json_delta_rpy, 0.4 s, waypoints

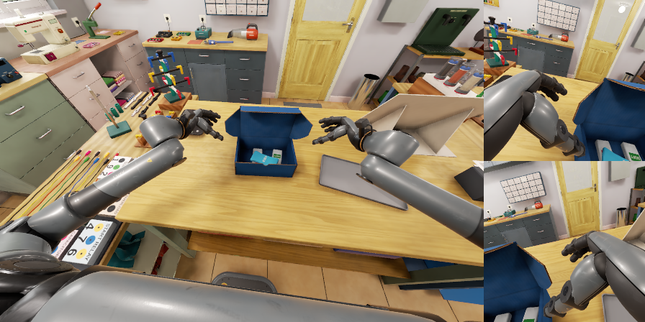R 608 -223 182, 36 68 -64, 92 -39 10, 86, tips 17 -4 124, 28 98 125, 6 98 125, -17 98 121. L 590 152 186, 32 -70 -64, -94 -34 -9, 85, tips 17 4 124, 28 -98 125, 6 -97 125, -17 -98 121. Base. Head 7 50. Camera 126 9 564, 64 7 -77, 11 -99 0

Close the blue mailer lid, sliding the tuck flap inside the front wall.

{"right": {"position": {"x": -1.3, "y": -15.9, "z": 5.4}, "rotation": {"roll": -8.5, "pitch": -0.5, "yaw": 17.4}, "grip": 0.92, "thumb": {"thumb_x": 0.2, "thumb_y": -0.7, "thumb_z": -0.1}, "index": {"index_x": -0.2, "index_y": 0.2, "index_z": -0.1}, "middle": {"middle_x": 0.0, "middle_y": 1.0, "middle_z": -0.1}, "ring": {"ring_x": 0.1, "ring_y": 0.8, "ring_z": -0.1}}, "left": {"position": {"x": -3.0, "y": 19.6, "z": 5.0}, "rotation": {"roll": 9.3, "pitch": -1.2, "yaw": -15.5}, "grip": 0.92, "thumb": {"thumb_x": 0.2, "thumb_y": 1.7, "thumb_z": -0.1}, "index": {"index_x": -0.1, "index_y": -0.3, "index_z": 0.0}, "middle": {"middle_x": 0.0, "middle_y": -1.0, "middle_z": -0.1}, "ring": {"ring_x": 0.1, "ring_y": -0.8, "ring_z": -0.1}}}
